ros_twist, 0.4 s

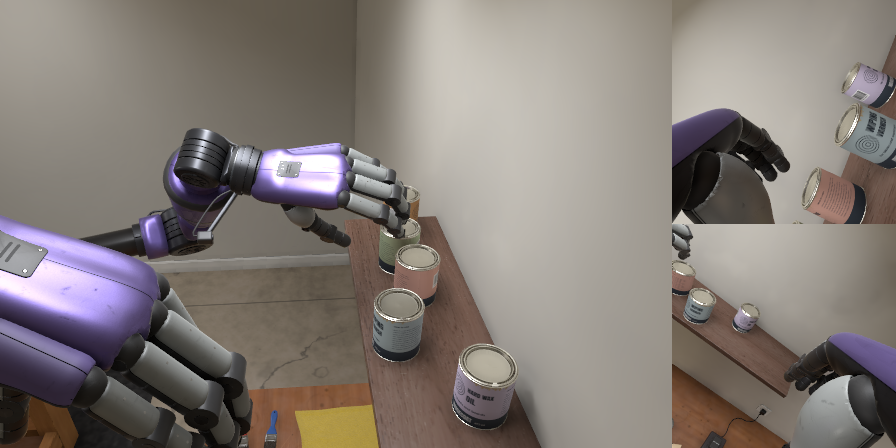R 643 -289 280, 0 0 -100, 100 0 0, 168, tips 26 -19 216, 37 182 218, 7 183 219, -22 184 213, -49 181 180. L 940 208 150, 65 22 -72, -72 47 -51, 106, tips 26 -16 218, 37 -148 219, 7 -148 219, -22 -149 213, -48 -153 191. Camera 824 -609 684, 6 85 -53, 100 -7 0

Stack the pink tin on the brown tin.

right_twist: {linear: {x: 0.000, y: 0.000, z: 0.000}, angular: {x: 0.00, y: 0.00, z: 0.00}}
right_gripper: {position: 0.168}
right_thumb: {thumb_x: 0.000, thumb_y: 0.000, thumb_z: 0.000}
right_index: {index_x: 0.000, index_y: 0.000, index_z: 0.000}
right_middle: {middle_x: 0.000, middle_y: 0.000, middle_z: 0.000}
right_ring: {ring_x: 0.000, ring_y: 0.000, ring_z: 0.000}
right_little: {little_x: 0.000, little_y: 0.000, little_z: 0.000}
left_twist: {linear: {x: 0.083, y: -0.106, z: -0.028}, angular: {x: 0.52, y: 0.46, z: 0.13}}
left_gripper: {position: 0.105}
left_thumb: {thumb_x: 0.000, thumb_y: 0.000, thumb_z: 0.000}
left_index: {index_x: 0.000, index_y: 0.000, index_z: 0.000}
left_middle: {middle_x: 0.000, middle_y: 0.000, middle_z: 0.000}
left_ring: {ring_x: 0.000, ring_y: 0.000, ring_z: 0.000}
left_little: {little_x: 0.000, little_y: 0.000, little_z: 0.000}
